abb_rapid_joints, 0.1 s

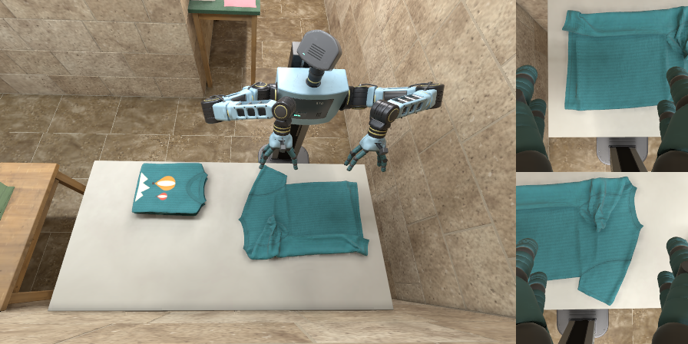R joints 118 48 -75 113 -86 103 -25, 445 -165 403, 51 -1 -86, 0 -100 1, 112, tips 19 -66 131, 19 66 131, -19 66 131, -19 -66 131. L joints 144 50 -104 113 -74 88 -29, 446 175 402, 50 0 -87, 0 -100 0, 112, tips 18 66 131, 19 -66 131, -19 -66 131, -19 66 131. Torso joints 665. Base. Camera 847 -268 1226, -40 3 -91, -1 100 3
T_ROB_R: MoveAbsJ [118.1,48.1,-74.9,113.4,-86.0,103.2,-24.6], vmax, fine, tool0;
T_ROB_R: g_MoveTo 111.7;
T_ROB_R: Set_thumb [18.6,-65.9,131.1];
T_ROB_R: Set_index [18.6,66.4,131.2];
T_ROB_R: Set_middle [-18.6,65.9,130.9];
T_ROB_R: Set_ring [-18.6,-65.9,131.2];
T_ROB_L: MoveAbsJ [144.0,49.9,-104.4,113.3,-74.2,88.1,-29.0], vmax, fine, tool0;
T_ROB_L: g_MoveTo 111.7;
T_ROB_L: Set_thumb [18.3,66.3,131.0];
T_ROB_L: Set_index [18.6,-66.5,131.1];
T_ROB_L: Set_middle [-18.6,-66.3,131.2];
T_ROB_L: Set_ring [-18.6,66.2,130.8];
Set_torso [665.4];
Set_base [0.0,0.0,0.0];

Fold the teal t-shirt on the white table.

T_ROB_R: MoveAbsJ [118.2,48.2,-74.8,113.5,-85.9,103.3,-24.5], vmax, fine, tool0;
T_ROB_R: Set_thumb [18.6,-66.1,131.4];
T_ROB_R: Set_index [18.6,66.2,130.5];
T_ROB_R: Set_middle [-18.6,66.5,131.4];
T_ROB_R: Set_ring [-18.6,-66.1,131.2];
T_ROB_L: MoveAbsJ [144.1,50.0,-104.3,113.5,-74.2,88.1,-28.9], vmax, fine, tool0;
T_ROB_L: Set_thumb [18.3,67.2,131.0];
T_ROB_L: Set_index [18.6,-66.9,131.0];
T_ROB_L: Set_middle [-18.6,-66.7,131.0];
T_ROB_L: Set_ring [-18.6,66.3,130.7];
Set_base [1.4,0.0,0.0];
